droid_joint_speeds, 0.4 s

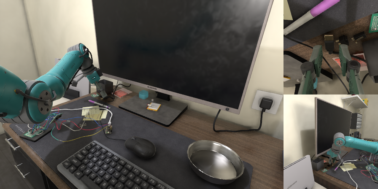R joints -37 41 63 -23 -92 -119, 964 383 45, 38 -20 -90, 46 89 -1, 27. Camera 437 -256 387, 74 54 -39, 60 -80 3

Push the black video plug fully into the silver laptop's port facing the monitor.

[0.03, 0.00, -0.10, 0.01, 0.13, -0.01, 0.72]
